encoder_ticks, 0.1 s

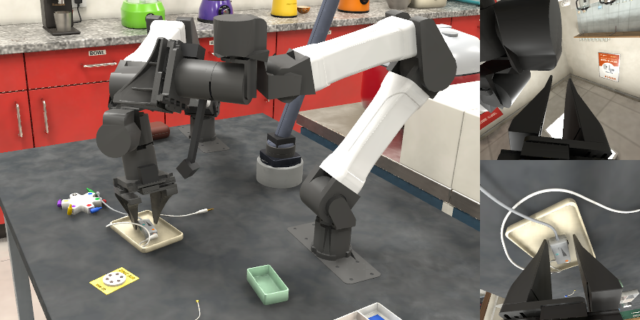R joints 55 53 50 68 78 -36, 333 104 868, -8 25 -97, -100 -3 7, 35. L joints 3 -37 141 -13 47 -27, 378 182 1121, 70 -71 -2, 65 63 43, 22. Camera 598 1056 1392, -40 -83 -38, -91 42 2
2672,2654,2613,2820,2938,1642,35,2083,1623,3655,1903,2588,1746,22

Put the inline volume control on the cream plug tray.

2671,2654,2613,2820,2937,1642,37,2083,1623,3655,1903,2588,1746,22
